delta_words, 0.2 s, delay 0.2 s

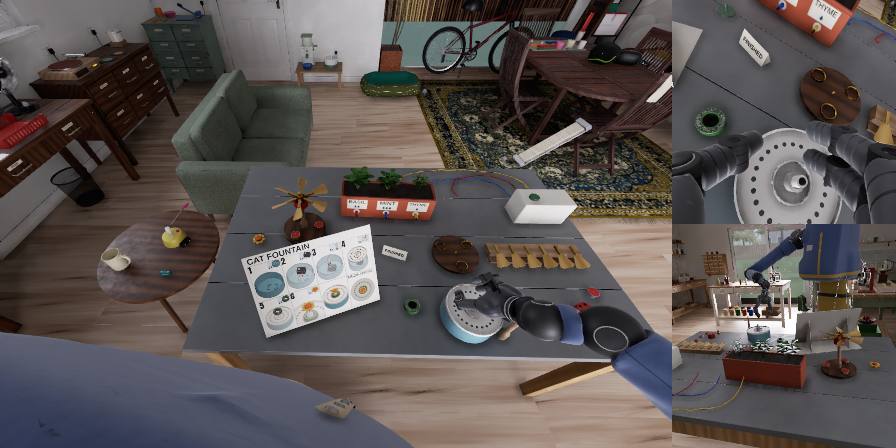R 401 738 385, -7 76 65, 90 -23 36, 40, tips 0 -32 177, 15 31 178, -15 30 178. Base. Camera 1714, 0 75 66, 100 1 0

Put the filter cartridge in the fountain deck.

R left 72 down 9 away 10 tipaway 2 cw 1 tipleft 3 open 14t500492500i500507500m500508500 B500500500
